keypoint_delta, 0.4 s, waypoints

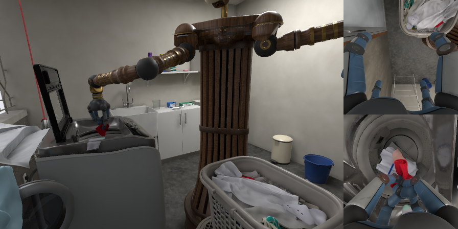R -463 308 1104, 1 100 0, 76 0 -65, 4, tips 0 -5 175, -16 0 150, 0 19 182, 25 0 113. L 642 18 528, 0 100 0, -94 0 35, 195, tips 0 110 179, 110 0 179, 0 -110 179, -110 0 179. Camera 1328, -1 22 98, 100 4 0

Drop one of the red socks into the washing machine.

R500520500501500498494500504t500505497i497500497m500487494r501500501 L500500500500500500500500500
